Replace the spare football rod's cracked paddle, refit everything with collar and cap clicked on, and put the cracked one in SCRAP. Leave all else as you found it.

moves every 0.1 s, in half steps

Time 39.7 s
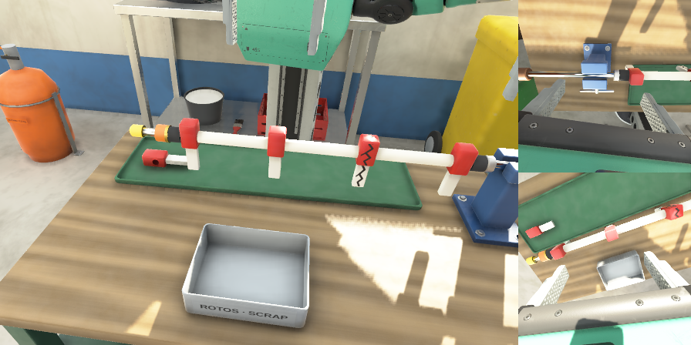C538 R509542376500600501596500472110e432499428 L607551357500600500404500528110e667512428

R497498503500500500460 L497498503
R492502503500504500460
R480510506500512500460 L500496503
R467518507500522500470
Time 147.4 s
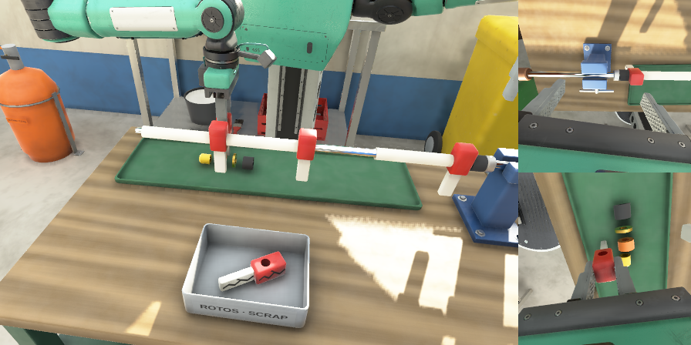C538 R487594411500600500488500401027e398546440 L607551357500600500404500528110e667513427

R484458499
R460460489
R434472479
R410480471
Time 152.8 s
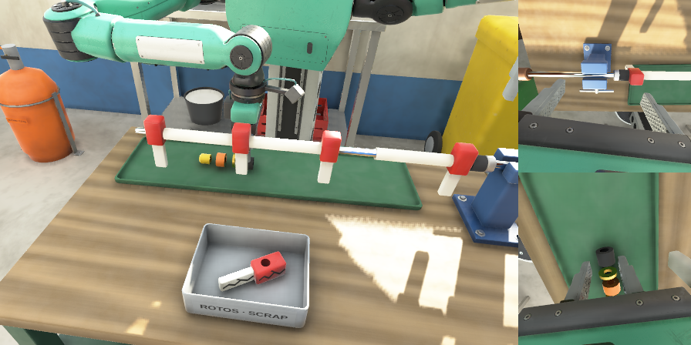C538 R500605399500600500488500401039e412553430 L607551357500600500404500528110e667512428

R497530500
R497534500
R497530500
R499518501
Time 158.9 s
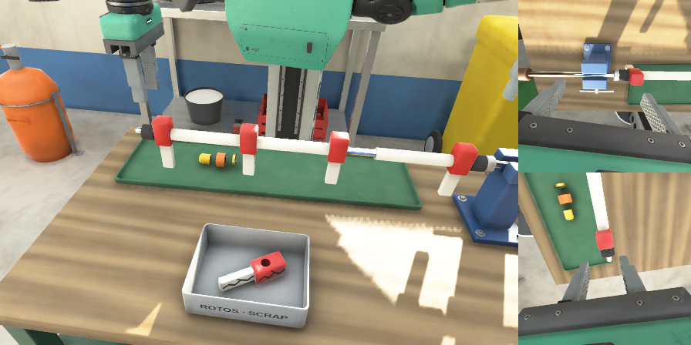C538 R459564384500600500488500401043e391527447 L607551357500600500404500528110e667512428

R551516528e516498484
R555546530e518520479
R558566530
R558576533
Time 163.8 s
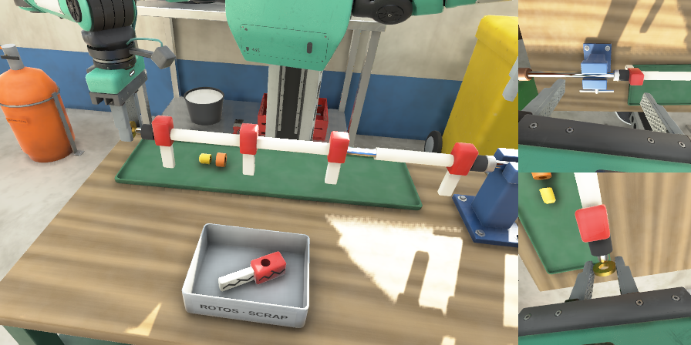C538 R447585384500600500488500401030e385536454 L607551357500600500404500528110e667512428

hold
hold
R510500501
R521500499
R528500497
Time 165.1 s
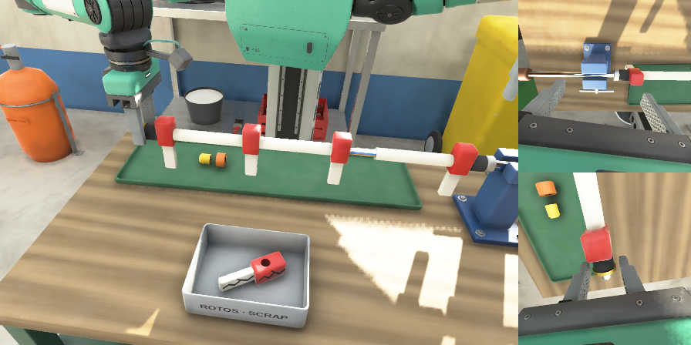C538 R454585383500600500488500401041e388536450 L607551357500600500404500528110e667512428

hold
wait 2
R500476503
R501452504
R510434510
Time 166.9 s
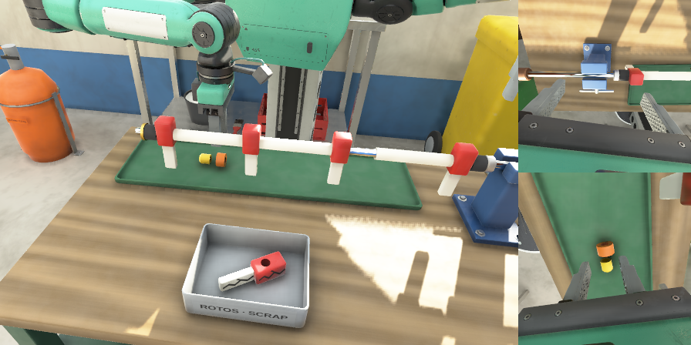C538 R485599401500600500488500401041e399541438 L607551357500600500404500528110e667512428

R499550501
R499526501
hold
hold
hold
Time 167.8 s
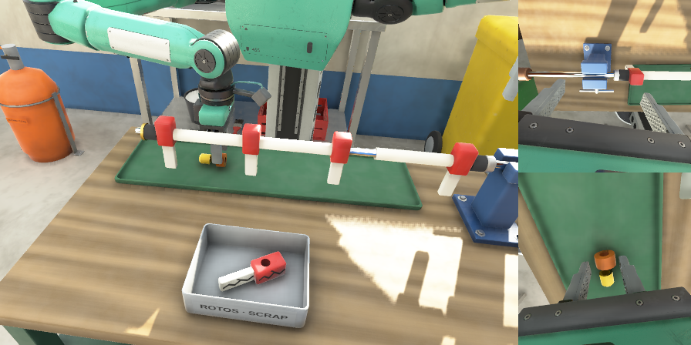C538 R485609401500600500488500401041e399547439 L607551357500600500404500528110e667512428

R500534500500502500500
R497520500
hold
hold
R500498503
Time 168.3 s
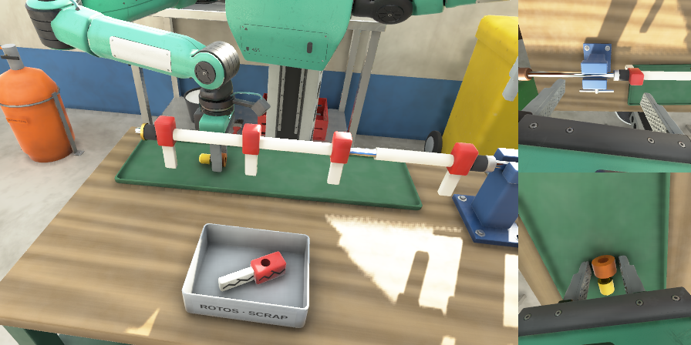C538 R485613401500600500487500401041e400550439 L607551357500600500404500528110e667512428

R500498503500500500460
R500498503500500500460
R499498501500500500470
hold
hold
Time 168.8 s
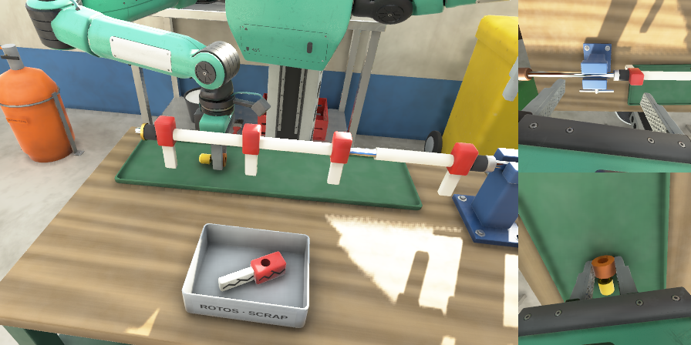C538 R485613401500600500487500401029e400549439 L607551357500600500404500528110e667512428

hold
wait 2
R497476503
R493452504e493468501
R475440506
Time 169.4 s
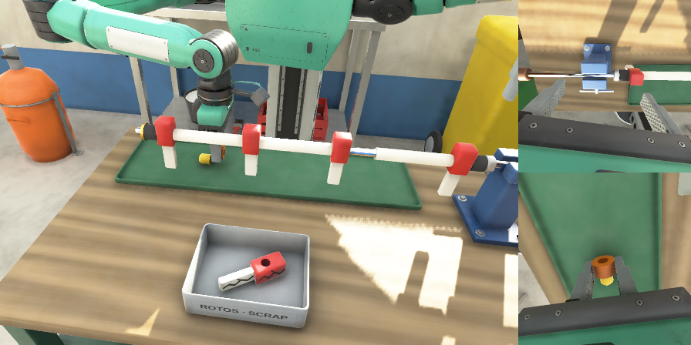C538 R484606401500600500487500401029e399546439 L607551357500600500404500528110e667512428

R452440506
R424452505
R407468508
R398472508
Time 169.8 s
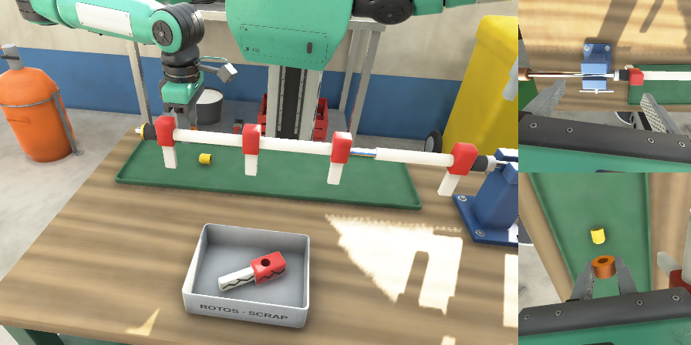C538 R466597402500600500487500401029e388540449 L607551357500600500404500528110e667512428

R398472508
R402472504500498500500
R408472493
R429470469
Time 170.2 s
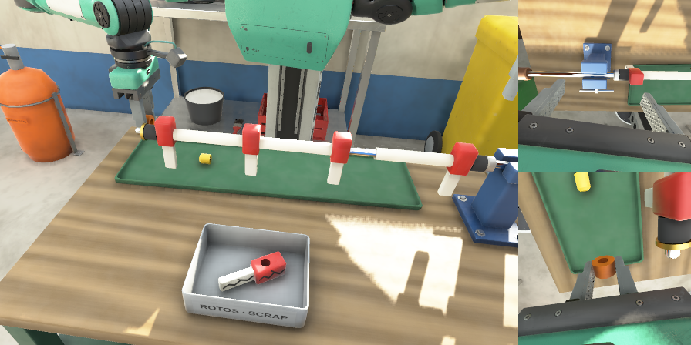C538 R446591401501600500488500401029e378538465 L607551358500600500404500528110e667512428

R455470443e507482490 Le497496497
R480474429
R499478428
R514486449
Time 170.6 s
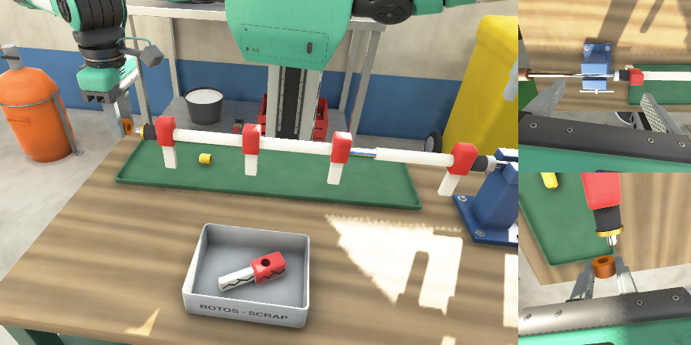C538 R442586386500600500488501401029e381535459 L607551357500600500404500528110e667512428

R523492472
R516496490
hold
hold
hold
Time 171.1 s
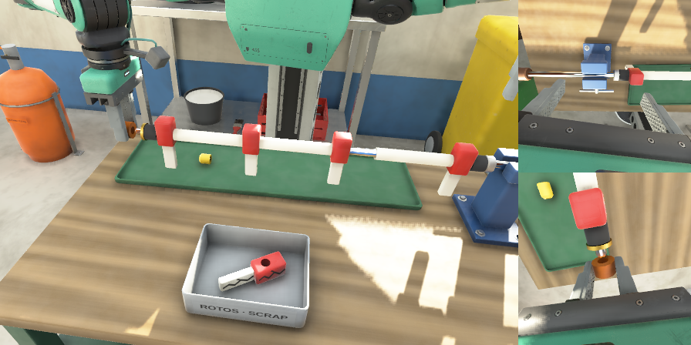C538 R445585384500600500488500401029e384535455 L607551357500600500404500528110e667512428

R508498503
R518498501
R525498500
R533498499500500497500
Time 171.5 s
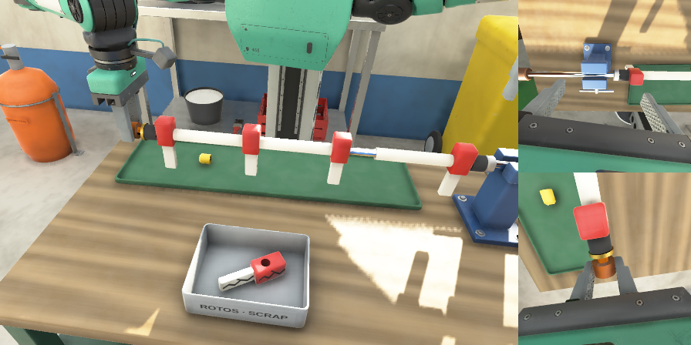C538 R449585383500600500488500401029e386535453 L607551357500600500404500528110e667512428

R542500497
R551500497
R545498497
R535498499
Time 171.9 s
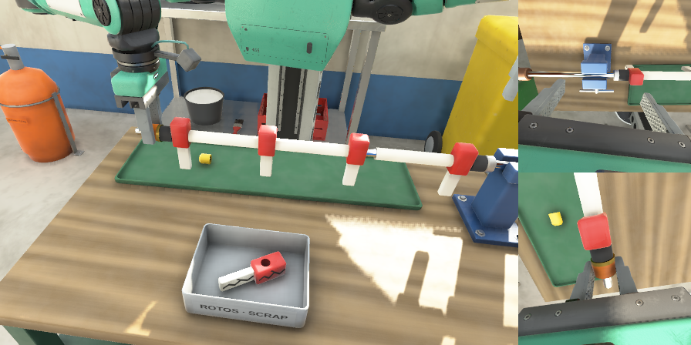C538 R458586382501600500488500401029e390535447 L607551357500600500404500528110e667512428

R527498499
R520498500
R523498500
R531498500
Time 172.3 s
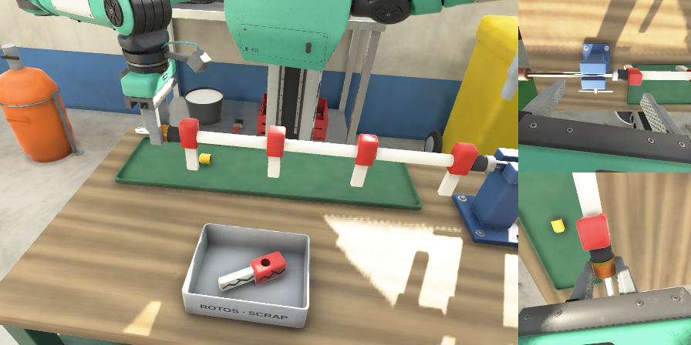C538 R461585382500600500487500401029e393535445 L606551358500600500404500529110e667512428

hold
hold
hold
R518498501
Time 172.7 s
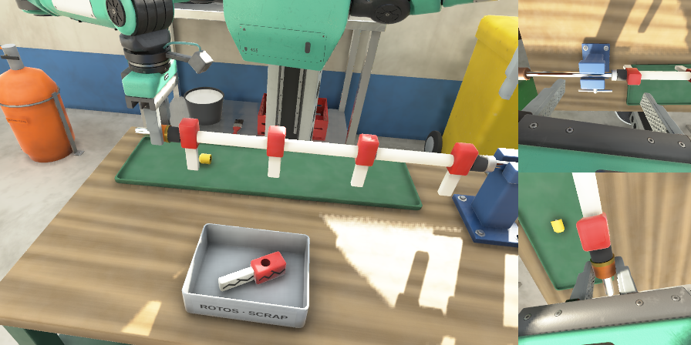C538 R461585382499600500487500401029e393534444 L605550358500600500404501528110e667512428

R510498501
R501498501
R494498503
hold
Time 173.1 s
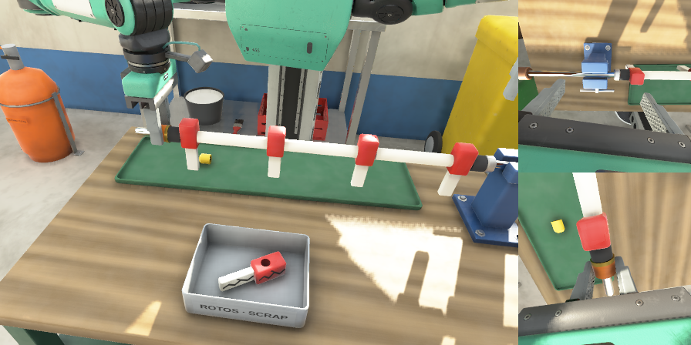C538 R461585382500600500488500401029e392535445 L607551358500600500404500528110e667512428

hold
hold
hold
hold
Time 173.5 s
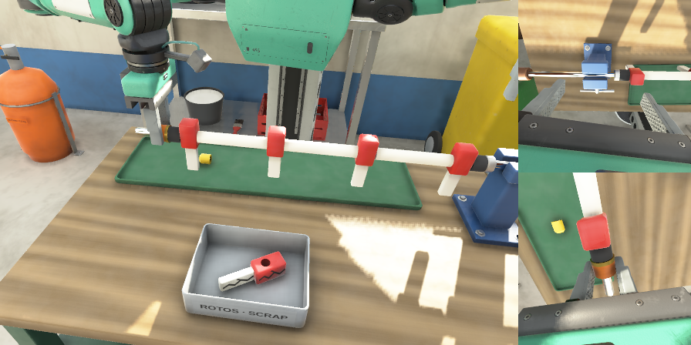C538 R461585382501600500488500401029e392535445 L607551357500600500404500528110e667512428

R494498503500500500510
R494498503500500500509
hold
hold
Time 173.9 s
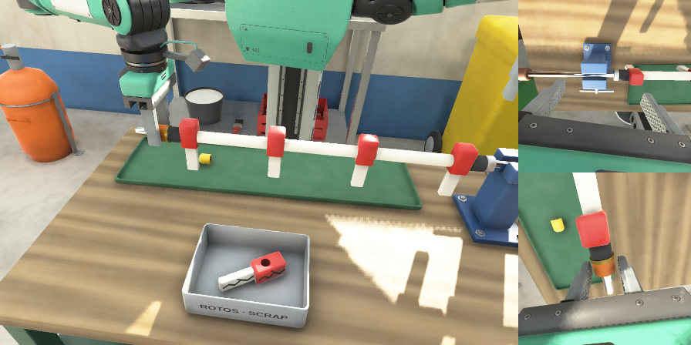C538 R460585382501600500488500401038e392535446 L607551357500600500404500528110e667512428

hold
hold
R497474503e500484500
R500448506e503470500 Le497500494
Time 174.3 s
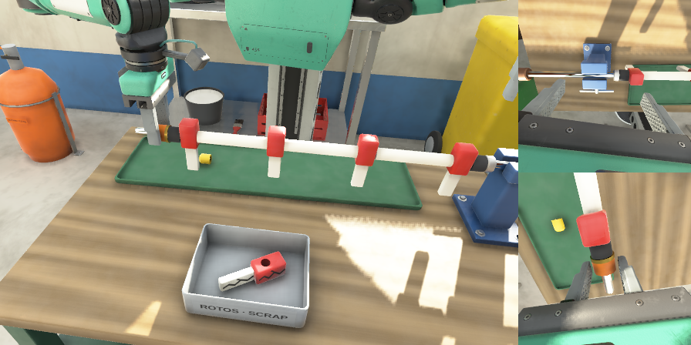C538 R460583382501600500488500401038e392534446 L607551357500600500404500528110e667511428

R508430514
R518430527
R532450544
R545490562
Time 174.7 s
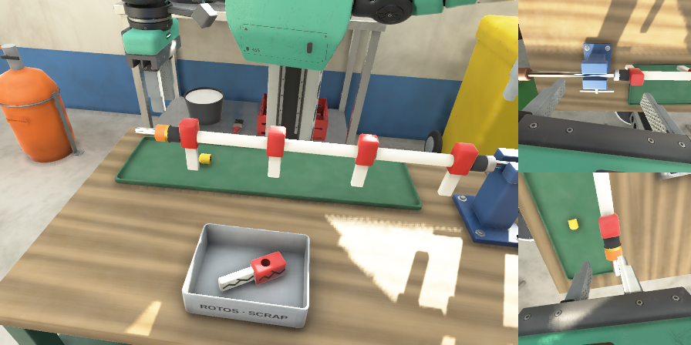C538 R465570387501600500488500401038e392527446 L607551357500600500404500528110e667512428

R549528569
R548558565
R537582548
R523598531e504542493
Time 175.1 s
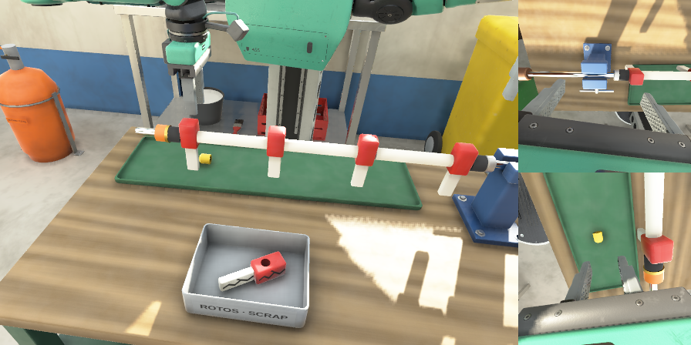C538 R475582400500600500488500401038e393532445 L607551357500600500404500528110e667512428

R510604516e503548494
R501598507
R499578504
R500556503
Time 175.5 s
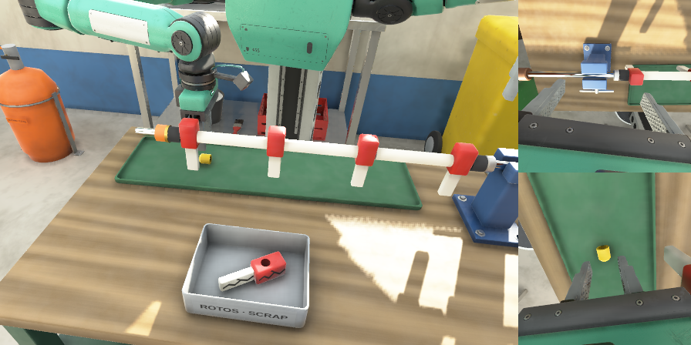C538 R477603402501600500488500401038e393542444 L607551357500600500404500528110e667513428

R500528503
hold
hold
R499498501
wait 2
